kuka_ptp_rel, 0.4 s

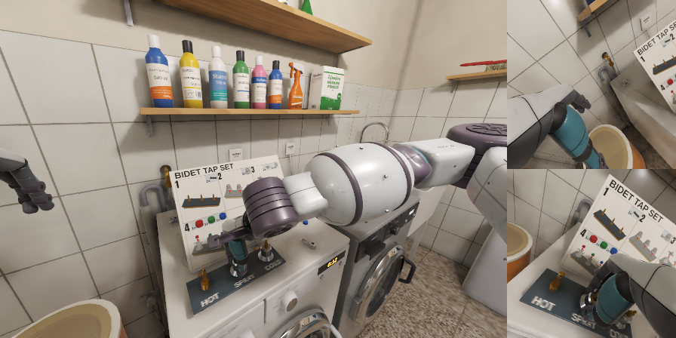R joints 149 57 -111 140 60 -75 87, 594 -148 57, -1 1 -100, 100 2 -1, 25, tips 21 32 153, 30 77 155, 6 79 155. L joints 133 60 -64 125 -102 98 -119, 643 223 262, 0 0 -100, -100 0 0, 119, tips 22 14 152, 30 -130 154, 6 -130 154. Torso joints 292. Base. Head -25 18. Camera 259 -40 435, 86 -40 -32, -42 -91 0

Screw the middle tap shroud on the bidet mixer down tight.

R: PTP_REL {A1 -0.22, A2 -10.05, A3 1.00, A4 -2.89, A5 7.81, A6 -19.73, A7 32.36}
R: GRIP(7.8)
R: SET_thumb({thumb_x 2.5, thumb_y 16.2, thumb_z -5.6})
R: SET_index({index_x -0.7, index_y -11.6, index_z -3.9})
R: SET_middle({middle_x 0.8, middle_y -7.6, middle_z -3.3})
L: PTP_REL {A1 0.24, A2 -0.22, A3 0.06, A4 0.00, A5 0.09, A6 0.27, A7 0.14}
SET_torso({t1 -1.2})
